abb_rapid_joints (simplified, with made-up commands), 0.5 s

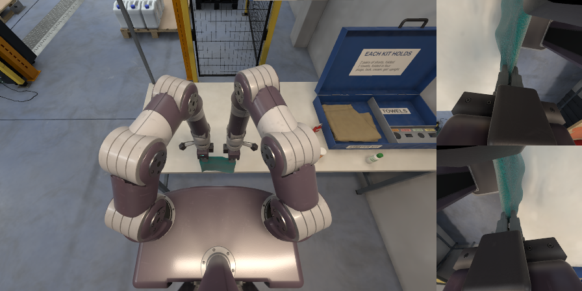R joints -21 47 22 107 14 10 -84, 349 -68 966, -11 1 -99, 99 1 -11, 8. L joints -21 34 46 88 9 16 -78, 354 66 964, -10 -1 -99, -99 0 10, 10. Torso joints 900. Base. Head 0 62. Camera 8 0 1757, 47 0 -88, 0 -100 0
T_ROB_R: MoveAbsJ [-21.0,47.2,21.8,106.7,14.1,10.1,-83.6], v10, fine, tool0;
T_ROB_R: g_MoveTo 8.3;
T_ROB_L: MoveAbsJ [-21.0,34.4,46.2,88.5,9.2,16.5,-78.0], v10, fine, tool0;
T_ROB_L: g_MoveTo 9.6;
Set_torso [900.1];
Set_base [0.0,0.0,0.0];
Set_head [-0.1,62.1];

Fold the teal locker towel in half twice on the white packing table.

T_ROB_R: MoveAbsJ [-21.3,47.0,22.5,107.5,15.0,10.7,-84.1], v30, fine, tool0;
T_ROB_R: g_MoveTo 4.0;
T_ROB_L: MoveAbsJ [-21.4,33.7,47.1,89.3,11.3,16.7,-79.5], v30, fine, tool0;
T_ROB_L: g_MoveTo 5.8;
Set_base [-0.1,0.0,0.0];
